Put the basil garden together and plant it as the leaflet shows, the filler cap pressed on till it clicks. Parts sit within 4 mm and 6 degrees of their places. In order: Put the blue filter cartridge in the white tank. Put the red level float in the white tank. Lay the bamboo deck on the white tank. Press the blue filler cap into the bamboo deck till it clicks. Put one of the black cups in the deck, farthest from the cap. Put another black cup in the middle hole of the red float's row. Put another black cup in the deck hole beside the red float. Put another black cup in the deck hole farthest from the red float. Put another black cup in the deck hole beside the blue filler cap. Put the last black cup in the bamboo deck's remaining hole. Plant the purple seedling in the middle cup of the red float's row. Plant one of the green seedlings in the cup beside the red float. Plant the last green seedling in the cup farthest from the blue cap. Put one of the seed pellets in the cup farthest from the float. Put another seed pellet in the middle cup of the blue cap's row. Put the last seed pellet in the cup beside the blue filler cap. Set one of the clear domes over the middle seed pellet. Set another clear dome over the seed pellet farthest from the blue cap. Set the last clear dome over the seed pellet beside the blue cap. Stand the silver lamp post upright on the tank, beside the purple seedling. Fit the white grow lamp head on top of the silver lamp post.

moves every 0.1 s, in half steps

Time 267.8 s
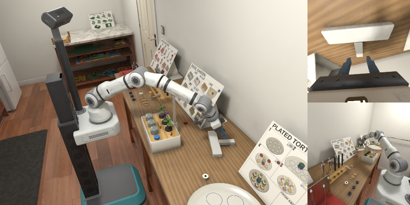C530 R574708510550586497506500600047e464629550

hold
hold
R500514502
R499530504
R499542502
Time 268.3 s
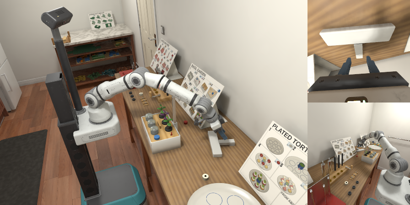C530 R574711510550586497505500600047e464630550

R500546502
R500548500
R500544500500500500488
R498530500
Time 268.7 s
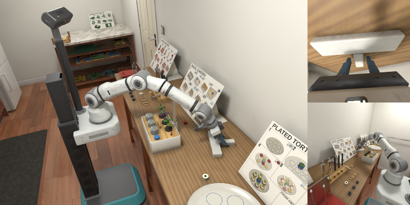C530 R574721511550586497505500600047e466634549

R498516500
R500506500
hold
hold
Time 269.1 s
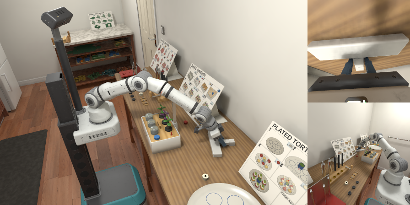C530 R574724511550586497505500600035e467635549

R500498500500500500465
hold
hold
hold
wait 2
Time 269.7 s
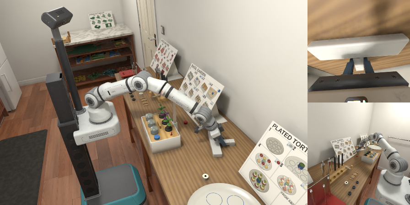C530 R574724511550586497505500600028e467636549

R500480500
R498460500
R498442500
R498432500
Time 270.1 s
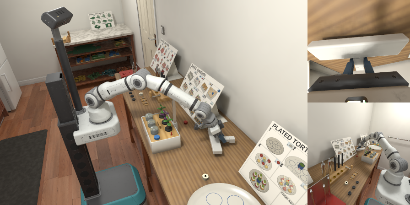C530 R574716511550586497506500600028e465632549

R496408501500498502500
R487388507500496502500
R468384520500494500500
R449396535500490500500
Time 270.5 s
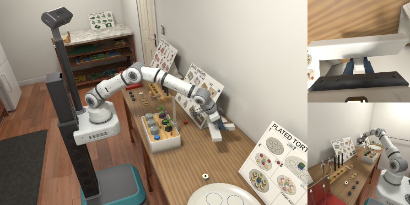C530 R570694513550586499503500600028e459620552

R433406547500488502500
R424414552500486502500
R421422555500486502500
R417424558500486502500
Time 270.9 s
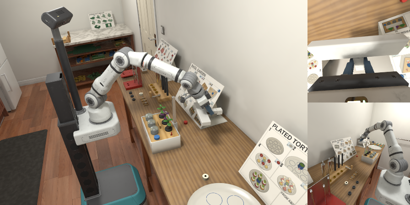C530 R555675523550587503493500600028e444600560

R417424558500486502500
R417424558500486502500
R417426558500486500500
R417428558502486500500
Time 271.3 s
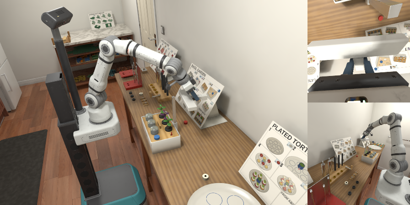C530 R537659535550586508483500599028e425586569

R417432556502488500500
R422444552500492502500
R442474539500494502500
R465500523
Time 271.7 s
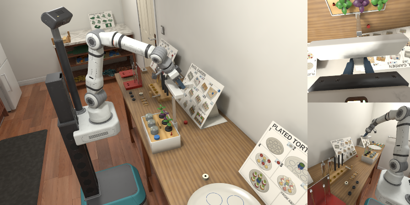C530 R521647546549586511477500597028e409579578

R486510510
hold
hold
hold
hold
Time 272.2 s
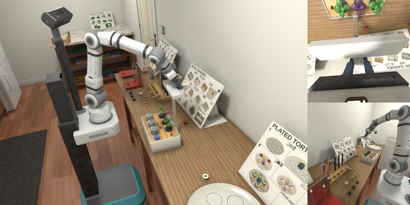C530 R519649547549586512476500597028e407578578

hold
hold
R486504495
R471510493
R456516488
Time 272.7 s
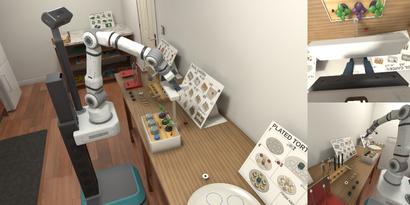C530 R515650546549586512476500597028e405578579

R445522485
R438524484
R439524486
R450522488
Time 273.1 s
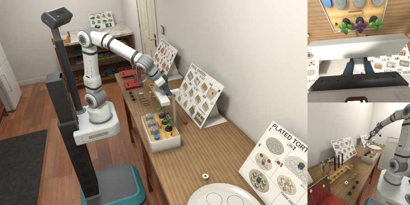C530 R502656543549586512476500597028e398576581

R465522490
R482518494
R493514498
hold
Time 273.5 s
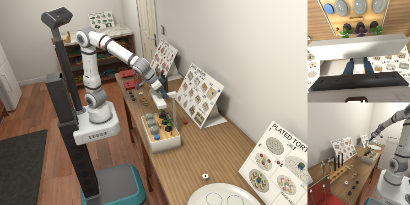C530 R499658542550586512476500597028e396576582

hold
hold
R500502502
R500498500
R500498500
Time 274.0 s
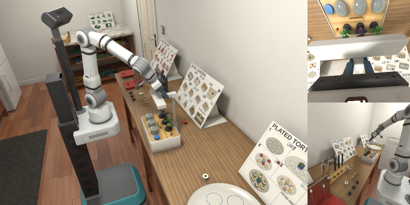C530 R499658542549586512477500597028e396576582

R498498499
R496502499
R498504499
R500508500
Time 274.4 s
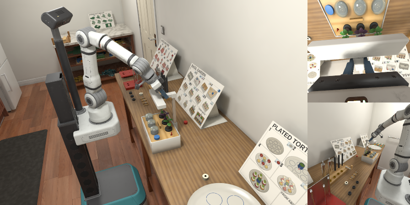C530 R498658542549586512477500597028e395576582

R500510500
hold
hold
hold
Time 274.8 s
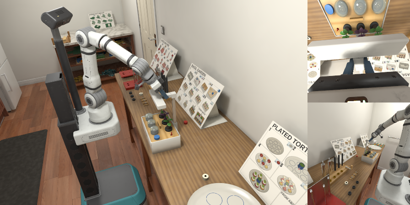C530 R498658541550585512477500597028e395576582

R500504502
R500498502
R498498500
hold
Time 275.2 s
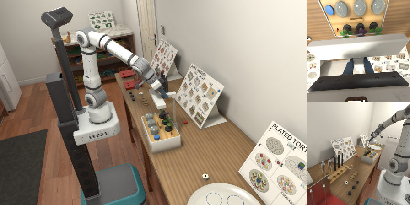C530 R498658542549586512476500597028e395576582

R498502499
R500506498
R500506500
R498506500
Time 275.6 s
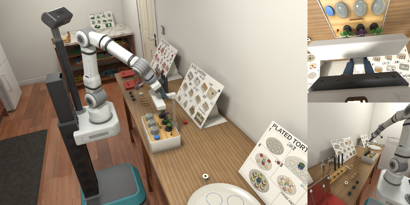C530 R498659541549586512476500597028e396576582

hold
hold
hold
R500510500
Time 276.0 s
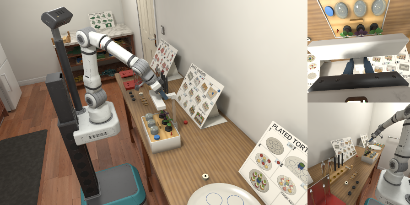C530 R498660541549586512476500597028e396576582

R500520500
R500518500
R500510500
hold
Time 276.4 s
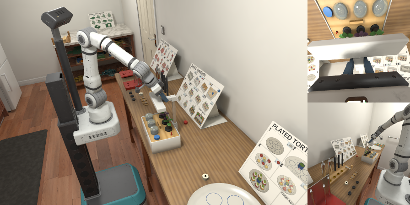C530 R498663541549586512477500597028e397576581

R500502500
hold
hold
R500500500500500500513
hold
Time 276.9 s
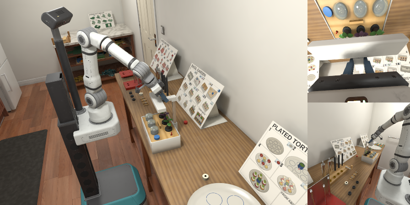C530 R498664542549586512476500597029e397576581

hold
hold
hold
hold
R498490500
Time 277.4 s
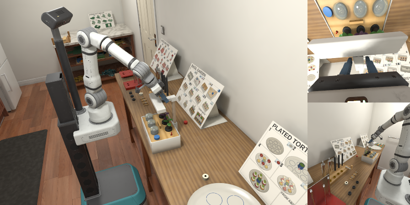C530 R498664542549586512476500597041e397576581

R498480500
R500468500
R498462500
R485456506
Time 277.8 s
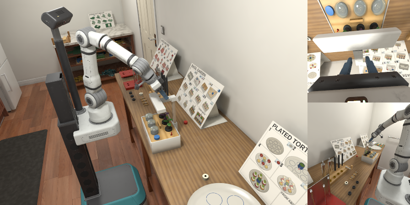C530 R498658542549586512476500597041e395576582

R464450513500500500539
R441438521
R430434526
R442450523
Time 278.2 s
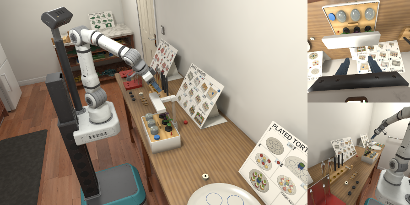C530 R487645545549586512477500597061e382575590

R460470514
R483486506
hold
hold
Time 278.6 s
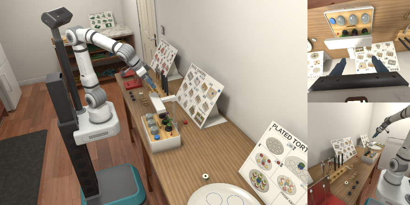C530 R481640547549586512476500597080e377575594

hold
hold
hold
hold
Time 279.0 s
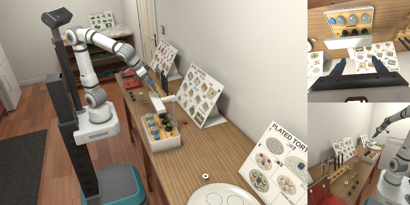C530 R481641547549586512476500597080e378575594

hold
hold
hold
hold
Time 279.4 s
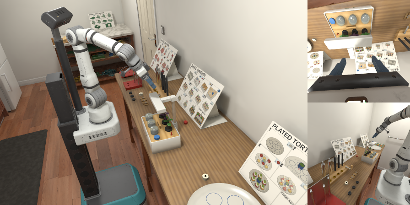C530 R481641547549586512476500597080e378575594

done
